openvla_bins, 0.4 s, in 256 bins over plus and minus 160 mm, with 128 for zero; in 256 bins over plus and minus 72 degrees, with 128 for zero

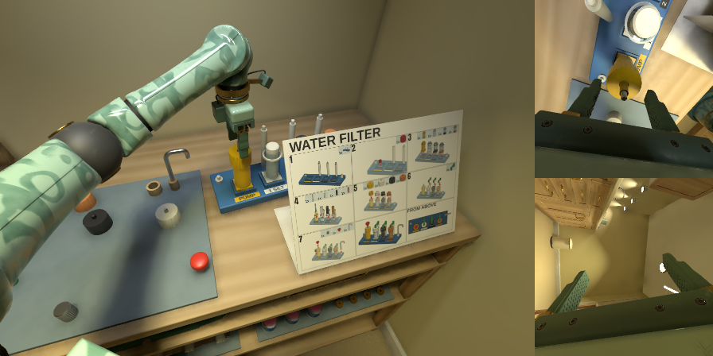R 113 746 218, -77 20 -61, 45 -51 -73, 110. L -70 -82 621, 0 70 71, 42 65 -64, 65. Base. Camera 1425, 0 -71 -71

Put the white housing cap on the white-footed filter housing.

128 128 128 128 128 128 255 83 141 110 129 88 87 161 128 128 128
